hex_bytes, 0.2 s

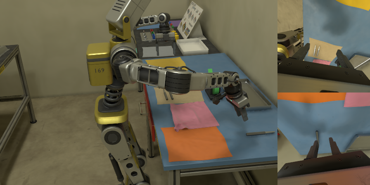R 415 741 1219, 36 93 11, -30 0 95, 36. L 129 649 1840, 2 97 -25, 99 1 11, 90. Base. Camera 1713, -3 44 90, 100 6 0

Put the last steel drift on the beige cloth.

6F16FF987893804986ACE8008008008008008002FA800800800
